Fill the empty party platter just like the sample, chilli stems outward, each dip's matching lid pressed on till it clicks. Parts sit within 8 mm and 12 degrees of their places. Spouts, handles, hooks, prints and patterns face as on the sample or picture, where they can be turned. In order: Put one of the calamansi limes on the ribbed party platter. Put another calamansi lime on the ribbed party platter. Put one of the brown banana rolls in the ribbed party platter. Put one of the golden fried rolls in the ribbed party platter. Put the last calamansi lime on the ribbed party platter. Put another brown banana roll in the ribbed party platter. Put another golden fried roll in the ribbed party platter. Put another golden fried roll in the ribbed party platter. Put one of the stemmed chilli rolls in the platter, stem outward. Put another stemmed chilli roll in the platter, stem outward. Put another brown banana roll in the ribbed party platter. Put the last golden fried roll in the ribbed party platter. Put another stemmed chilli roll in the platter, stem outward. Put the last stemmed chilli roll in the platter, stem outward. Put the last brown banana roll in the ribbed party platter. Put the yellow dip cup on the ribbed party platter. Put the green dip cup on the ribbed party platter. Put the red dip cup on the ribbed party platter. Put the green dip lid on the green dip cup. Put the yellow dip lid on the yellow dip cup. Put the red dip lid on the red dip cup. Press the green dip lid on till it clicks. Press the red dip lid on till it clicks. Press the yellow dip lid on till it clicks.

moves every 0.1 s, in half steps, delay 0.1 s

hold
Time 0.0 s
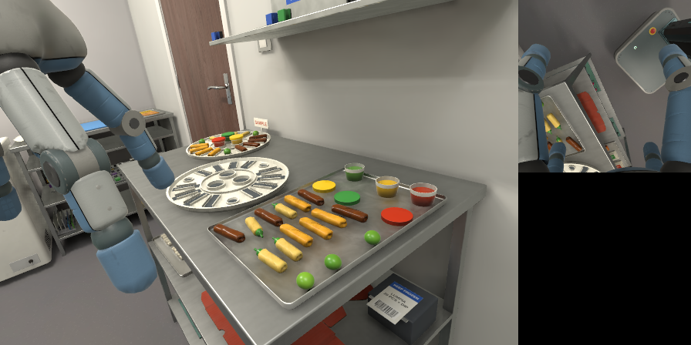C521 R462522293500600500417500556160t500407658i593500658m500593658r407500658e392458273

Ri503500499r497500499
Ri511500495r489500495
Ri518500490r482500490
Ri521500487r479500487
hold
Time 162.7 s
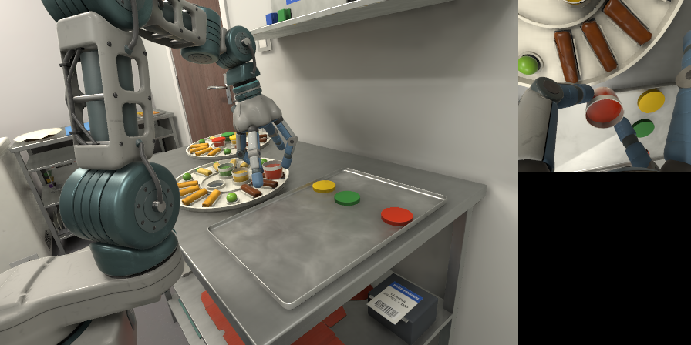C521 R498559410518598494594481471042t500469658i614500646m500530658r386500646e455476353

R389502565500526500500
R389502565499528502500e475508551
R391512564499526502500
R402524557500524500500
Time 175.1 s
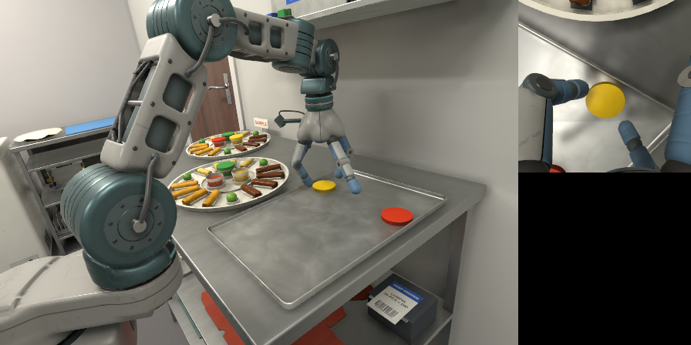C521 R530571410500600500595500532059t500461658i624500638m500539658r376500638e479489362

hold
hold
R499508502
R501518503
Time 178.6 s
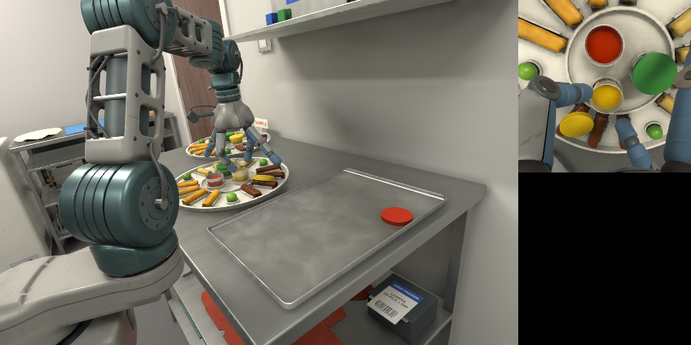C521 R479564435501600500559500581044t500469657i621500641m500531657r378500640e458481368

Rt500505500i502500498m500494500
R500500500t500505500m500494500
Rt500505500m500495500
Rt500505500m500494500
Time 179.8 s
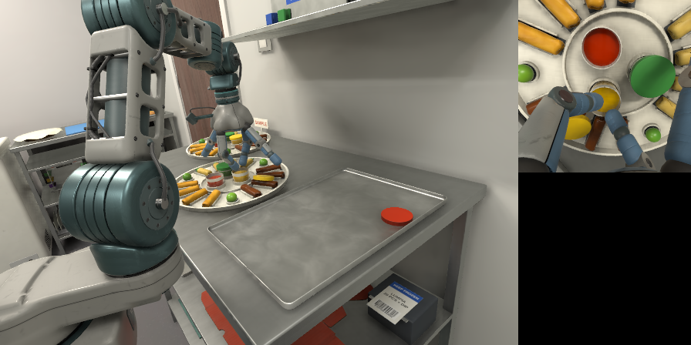C521 R479564435500600500559500581014t500483658i624500638m500516658r376500638e458481368

R512498496494516501500t500480500
R514498493493520503500
R518500491491526503500
R522502488489530505500
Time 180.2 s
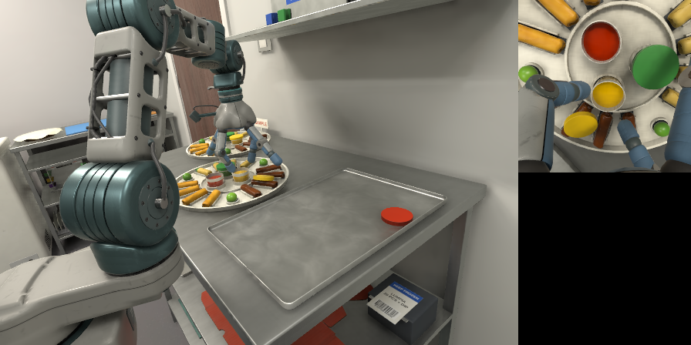C521 R481564434499600497567503574058t500462658i624500638m500539658r376500638e459482370

R527504489489534505500
R528506487488536507500
R526504486490536508500
R526504486490536508500
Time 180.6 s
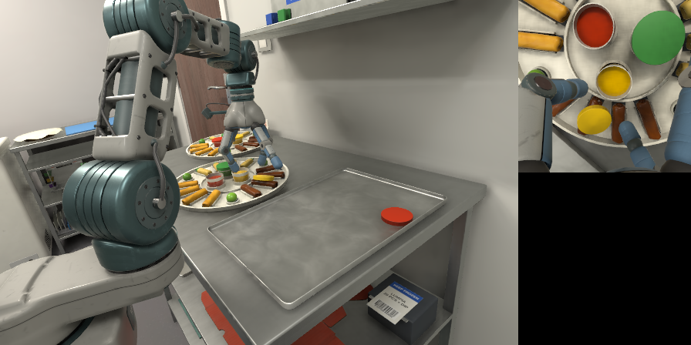C521 R487564431492599489584512552062t500460658i624500638m500540658r376500638e464484374

R528504487492534509500
R527504489492534509500
R522502488493530507500
R519502489496524507500
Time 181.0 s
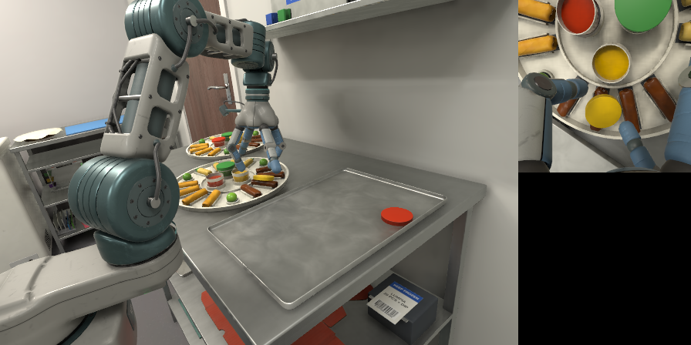C521 R492565428483598486594520528062t500460658i624500638m500540658r376500638e469486377

R516502491496520507500
R514502493496516507500
R507502497498510503500
hold
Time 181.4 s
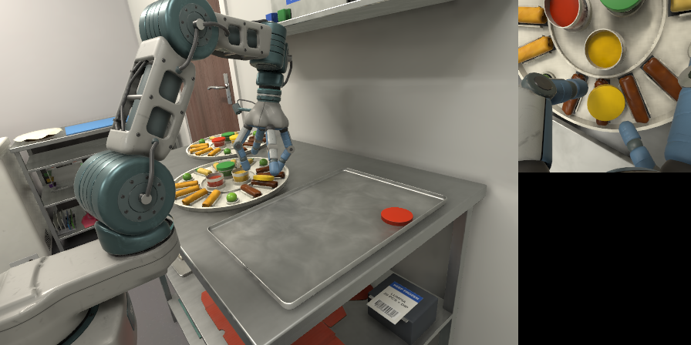C521 R495565426477596485596525515062t500460658i624500638m500540658r376500638e471487380

hold
hold
R503504499501500498500
R503510499502500494500
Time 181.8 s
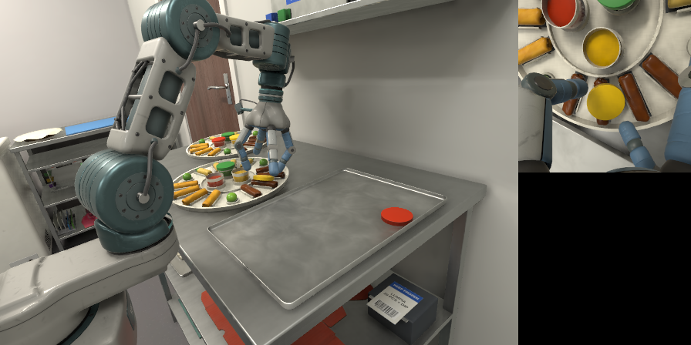C521 R495566426477596486596525514062t500460658i624500638m500540658r376500638e471487380

R501516496
R496518495
R497516498
R498514499
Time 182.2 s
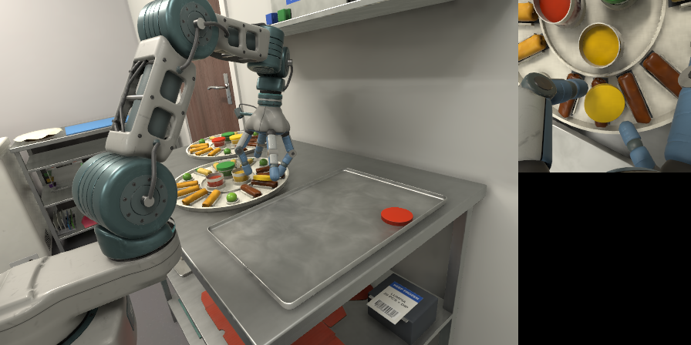C521 R495569426479597486596523514062t500460658i624500638m500540658r376500638e471487378

R498510499
R498508499
R498504499
hold
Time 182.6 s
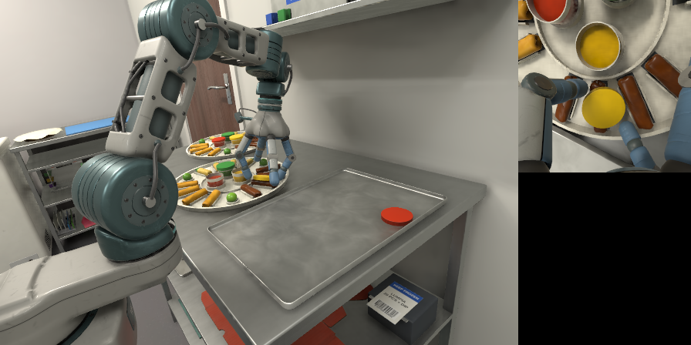C521 R495571425479597486596523514062t500460658i624500638m500540658r376500638e471487378

hold
R499500502t500506500m500494500
hold
Rt500506500m500494500
Rt500506500m500494500
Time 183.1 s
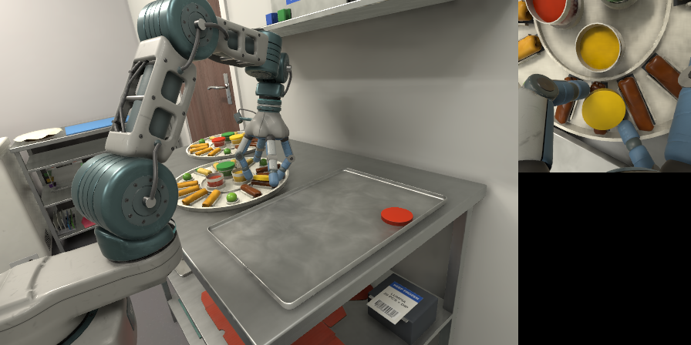C521 R495571426479597486596522514053t500465658i624500638m500536658r376500638e471487378

Rt500502499i499500501m500496499r501500500
Rt500502499i498500502m500496498r502500502
Ri497500503r503500503
Rr505500504
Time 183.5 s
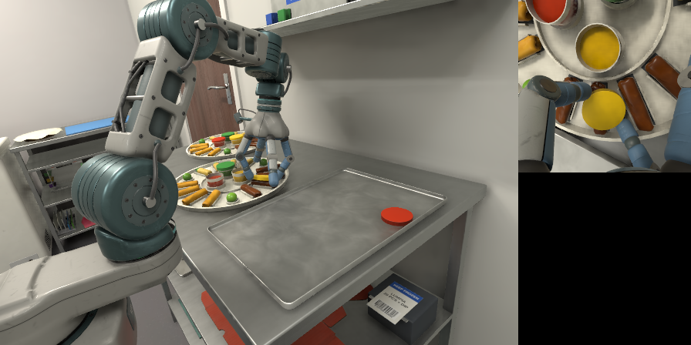C521 R495571426479597486596522514051t500465658i623500639m500535658r377500640e471487378

hold
hold
R502496501i499500501r502500502
R500490500
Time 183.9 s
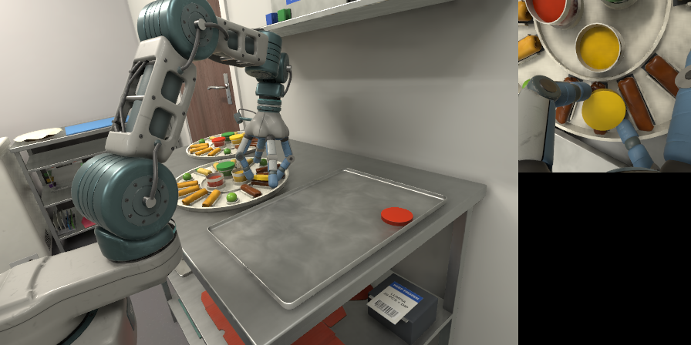C521 R495571426479597486596522514051t500465658i621500641m500535657r382500643e471487378

R497478501501498498500
R492468504504494498500
R482468509509484497500r498500498e485488480
R471478514514476493500e480486469
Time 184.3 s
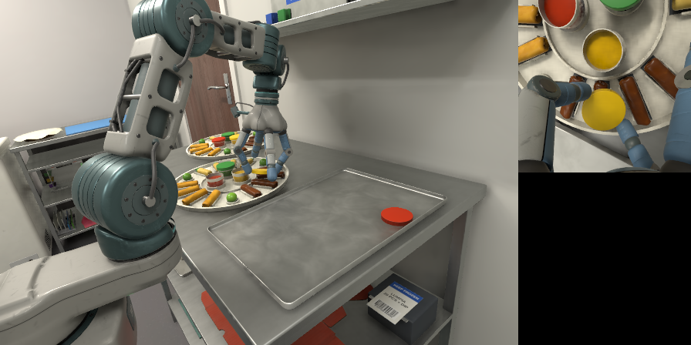C521 R493566427482598489596520520051t500465658i621500641m500535657r383500644e469485376

R466488515517472492500
R464494517518472491500
R466498518519470493500
R467498516521470495500
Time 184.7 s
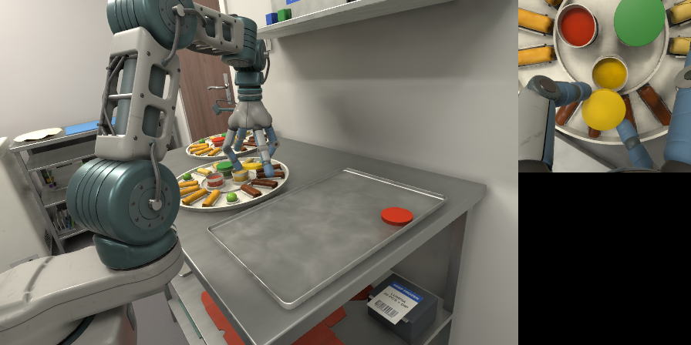C521 R487564430489599497591511539051t500465658i621500641m500535657r381500642e465483370

R467500516519472496500
R468502515519474496500
R476506515516478498500
R484508509510486499500
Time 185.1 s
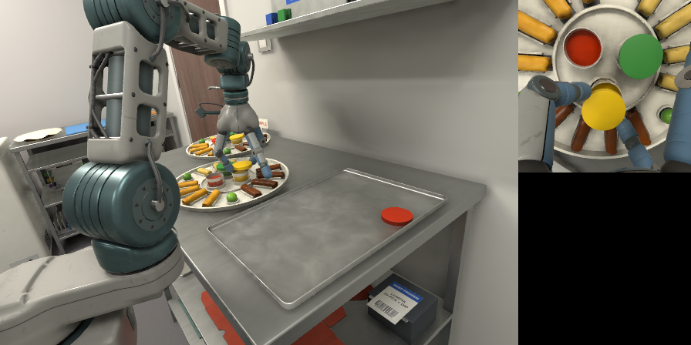C521 R480565434491599510581501559051t500465658i621500641m500535657r381500642e460480364

R492504504504494501500
R497500501503498499500
hold
hold
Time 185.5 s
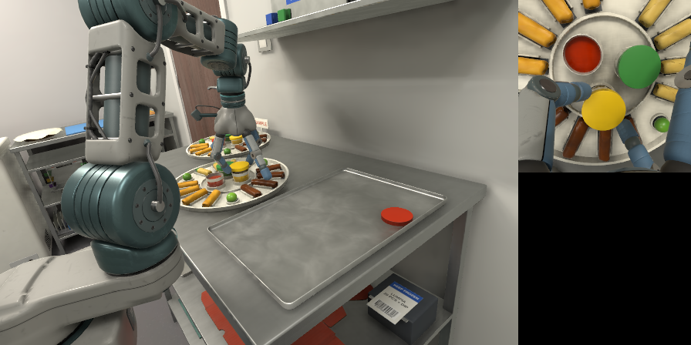C521 R479565435491599512579499562051t500465658i621500641m500535657r381500642e460479363

R500506500
R500510500
R500512500
R500510500
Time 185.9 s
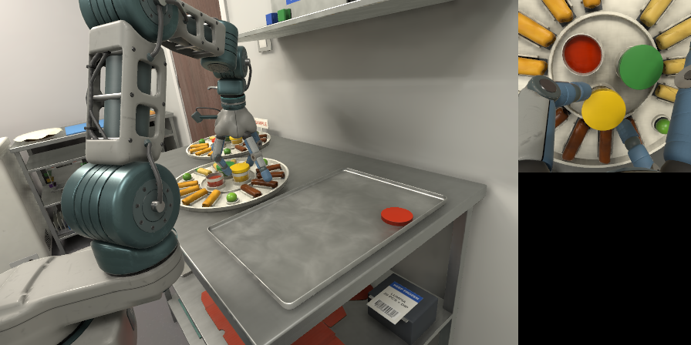C521 R479567435491599512579500561051t500465658i621500641m500535657r381500642e460480364

R500508500
R500506500
R500504500
hold
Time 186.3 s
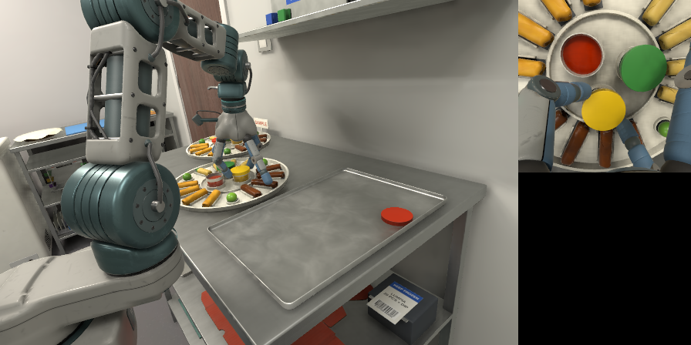C521 R479568435491599512579500562051t500465658i621500641m500535657r381500642e460480364

hold
R500500500t500501500m500499500
R500498500t500499500m500499500
Rt500498500m500502500
R501496498t500496500m500504500
R510488492
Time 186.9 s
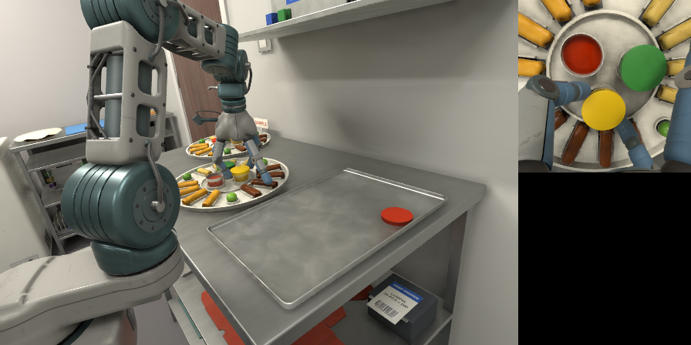C521 R479568435491599512579500561055t500463658i621500641m500537658r381500642e460480364

R523478480500498500500t500497500i501500499m500502500r499500499
R550482459498496499500i502500498r497500497
R572490440497494498500i503500497r496500497
R582498428494494498500
